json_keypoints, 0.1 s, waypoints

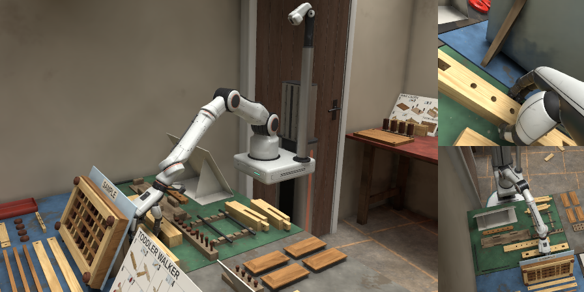R 828 229 796, 0 0 -100, 100 1 0, 50, tips 22 31 176, 34 102 177, 9 102 178, -14 57 89, -30 56 81. Base. Camera 1351 1583 1595, -52 -81 -29, -84 54 0
{"arm": {"points": [827.3, 229.0, 916.3, 792.8, 228.5, 796.2, 862.4, 229.0, 796.4], "thumb": [21.8, 31.4, 176.2], "index": [33.9, 102.2, 177.5], "middle": [9.1, 102.4, 177.6], "ring": [-13.6, 57.2, 89.4], "little": [-30.0, 56.5, 80.9]}, "base": [0.0, 0.0, 0.000]}

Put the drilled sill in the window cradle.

{"arm": {"points": [827.8, 228.9, 936.1, 800.2, 228.6, 816.1, 855.1, 229.0, 816.0], "thumb": [24.7, 70.8, 164.2], "index": [31.9, 82.2, 172.4], "middle": [8.2, 80.7, 170.6], "ring": [-14.6, 57.2, 85.4], "little": [-29.1, 57.4, 77.8]}, "base": [0.1, 0.2, 0.000]}
